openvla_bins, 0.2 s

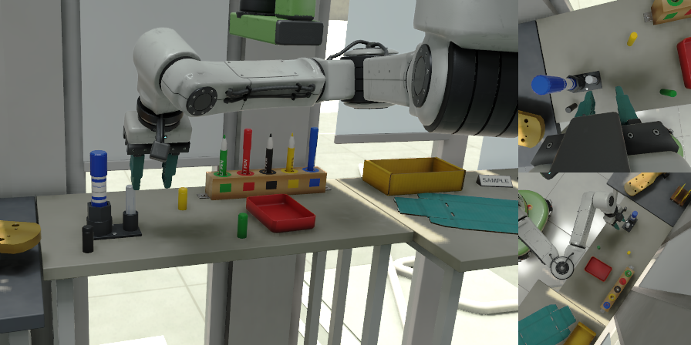R -176 10 982, -21 74 64, 93 -5 36, 40. Camera 420, 7 -95 -30

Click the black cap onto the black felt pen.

97 139 109 128 128 128 108
